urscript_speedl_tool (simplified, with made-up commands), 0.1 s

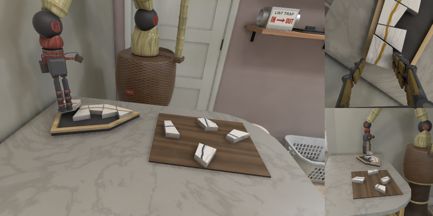R -359 357 646, -1 100 1, 62 1 -79, 70. Base. Camera 432, 4 48 88, 100 -9 0

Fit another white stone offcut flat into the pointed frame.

speedl(in_tool([-0.002, -0.008, 0.026, -0.05, -0.01, 0.04]), a=5)
rq_move(132)
set_base([0.000, 0.000, 0.00])
